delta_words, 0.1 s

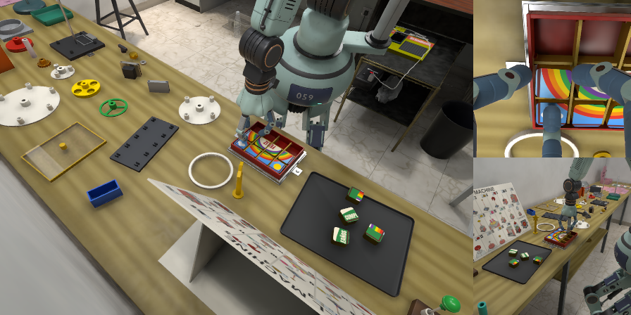R 66 563 559, 0 100 0, 38 0 -93, 41, tips 0 -28 146, 24 14 146, -25 14 147. Base. Camera 609, 3 78 63, 100 -4 0

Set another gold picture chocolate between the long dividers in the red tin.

R right 0 open 4t500498500i502501500m499501500 B500500500
